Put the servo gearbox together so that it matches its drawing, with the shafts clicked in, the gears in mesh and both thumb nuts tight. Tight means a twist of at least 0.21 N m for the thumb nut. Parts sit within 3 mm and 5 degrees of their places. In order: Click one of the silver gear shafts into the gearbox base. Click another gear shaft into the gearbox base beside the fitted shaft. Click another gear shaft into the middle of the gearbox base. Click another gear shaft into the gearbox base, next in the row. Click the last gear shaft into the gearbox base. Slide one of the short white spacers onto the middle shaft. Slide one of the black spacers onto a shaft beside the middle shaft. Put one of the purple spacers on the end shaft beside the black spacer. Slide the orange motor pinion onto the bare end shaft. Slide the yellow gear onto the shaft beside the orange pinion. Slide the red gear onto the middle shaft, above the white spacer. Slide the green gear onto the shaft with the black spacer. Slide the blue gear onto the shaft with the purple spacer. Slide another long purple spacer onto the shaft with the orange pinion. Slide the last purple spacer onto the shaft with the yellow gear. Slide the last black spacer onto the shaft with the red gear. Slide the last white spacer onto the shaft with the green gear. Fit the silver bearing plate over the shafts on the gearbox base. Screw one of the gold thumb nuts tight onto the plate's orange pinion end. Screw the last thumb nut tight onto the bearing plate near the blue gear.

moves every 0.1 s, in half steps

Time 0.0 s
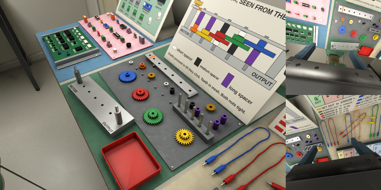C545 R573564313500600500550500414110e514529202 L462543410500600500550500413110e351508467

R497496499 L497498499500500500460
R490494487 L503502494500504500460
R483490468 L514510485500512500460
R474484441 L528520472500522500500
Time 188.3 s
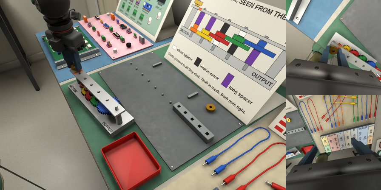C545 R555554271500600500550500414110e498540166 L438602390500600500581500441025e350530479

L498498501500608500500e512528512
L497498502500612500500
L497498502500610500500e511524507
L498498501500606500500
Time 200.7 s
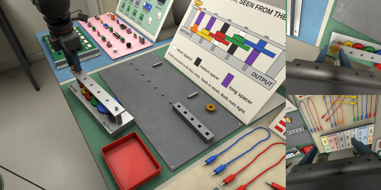C545 R555555271500600500550500413110e498540166 L438602390500600500574500433037e350532479

L497498499500422500500
L497498499500456500500
L497498502500480500500e504494495
hold
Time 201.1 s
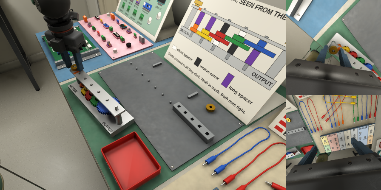C545 R555555271500600500550500413110e498540166 L438602390499600500591501458037e350529478

hold
L497496499500500500463
hold
L498498501
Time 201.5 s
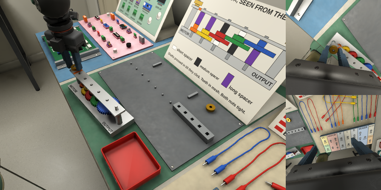C545 R555555271500600500550500413110e498540167 L438602390499600500591501458026e349529478

hold
hold
hold
L498498501500544500500
L498500501499588498500e512524509
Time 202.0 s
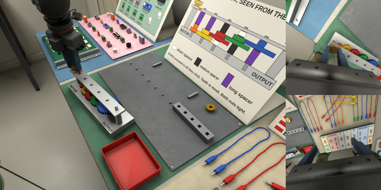C545 R555555271500600500550500413110e498540167 L438602390499600500579501438025e350530479

L498500501499602498500
L498500501500602500500
L498500501500604500500e512528509
L498500501499604498500
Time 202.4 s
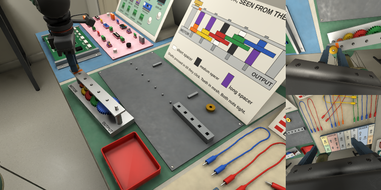C545 R555555272500600500550500414110e498540166 L438602390499600500513500401025e351535481

L498500501500602500500e511528510
L498500501500604500500e511522507
L498500501499606498500
L498500501500602500500e511526507
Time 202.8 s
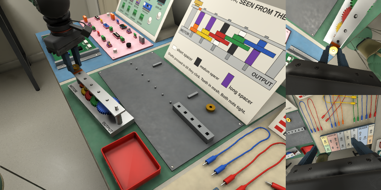C545 R555555271500600500550500413110e498540166 L438602390500600500439500421025e352540482

L498500501500604500500
L498500501500604500500e512522505
L498500501500604500500
L497500499500604500500e510522506
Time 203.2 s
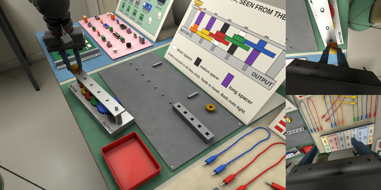C545 R555555271500600500550500413110e498540166 L438602390500600501401500487025e353545483

L497500499500602500500
L497500499500604500500e512524505
L497500499500604500500
L497500499500604500500e510526506
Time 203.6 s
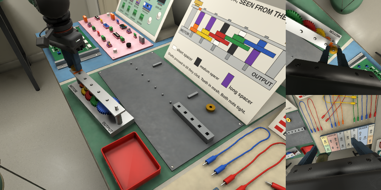C545 R555555271500600500550500413110e498540166 L438602390500600500421500561025e354549484

L497500499500604500500
L497500499500604500500e509522504
L497500499500602500500
L496500500500602500500e508524505
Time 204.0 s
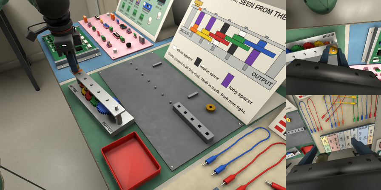C545 R555555271500600500550500413110e498540166 L438602390500600500488500599025e355554485

L496500500500606500500
L496500500500598500500e510518501
L496500500500568500500
L497500502500534500512
